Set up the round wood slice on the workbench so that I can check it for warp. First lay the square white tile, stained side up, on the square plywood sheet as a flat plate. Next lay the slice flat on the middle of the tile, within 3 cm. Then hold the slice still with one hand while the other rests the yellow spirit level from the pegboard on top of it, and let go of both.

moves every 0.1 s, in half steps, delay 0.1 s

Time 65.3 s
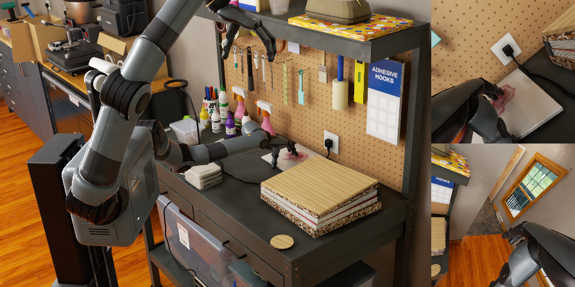C526 R510603586500600500598500480096t517487622i529606623m506607625r482607621e441603530 L549773759517598512418521447096t518509623i529394623m506393625r482393621e448727689

L500500500t499504498
Lt500504498
hold
Lt500500501
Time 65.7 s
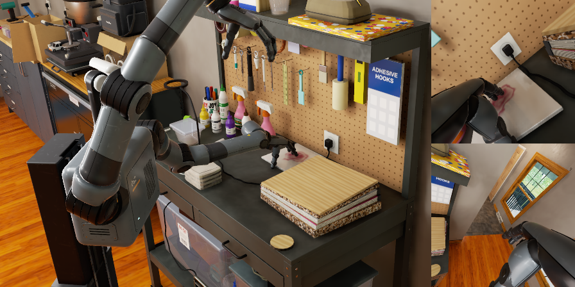C526 R510603586500600500598500480096t517487622i529606623m506607625r482607621e441603530 L549773759517598511418520447096t517514621i529394623m506393625r482393621e448726689

hold
hold
L507500502t500499500
L515500507
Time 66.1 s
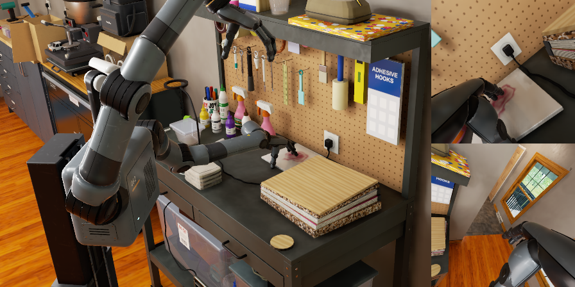C526 R510603586500600500598500480096t517487622i529606623m506607625r482607621e441603530 L549773759517598511418521447096t517514622i529394623m506393625r482393621e448727689

L521500509
L521502511
R500500500 L522504509
L520504508
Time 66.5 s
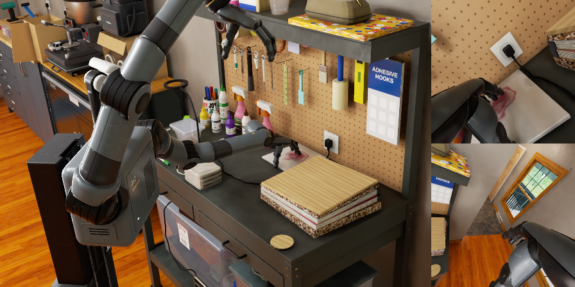C526 R510603586500600500598500480096t517487622i529606623m506607625r482607621e441603530 L553773761517598511418520447096t517514621i529394623m506393625r482393621e453724690

L515504507t501498501
L510504505t501497501
L507504502
Lt501494502
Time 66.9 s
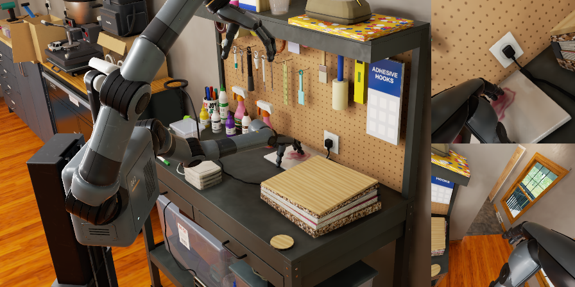C526 R510603586500600500598500480096t517487622i529606623m506607625r482607621e441603530 L556773762517598511418520447096t516517620i529394623m506393625r482393621e458722689

L503502501t501493503
Lt501493503
Lt502492503
L505504502t502491503
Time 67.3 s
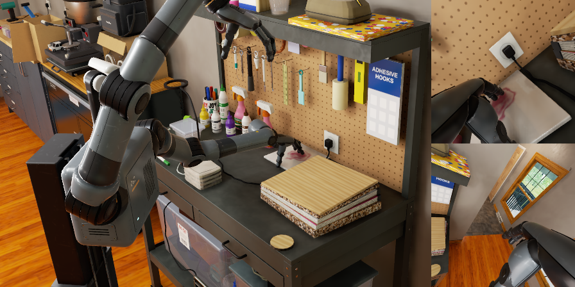C526 R510603586500600500598500480096t517487622i529606623m506607625r482607621e441603530 L556773762517598511418520447096t516517620i529394623m506393625r482393621e459721689

L508504504t502490503
L510504505t502489503
L511504507t501489503
Lt501487504
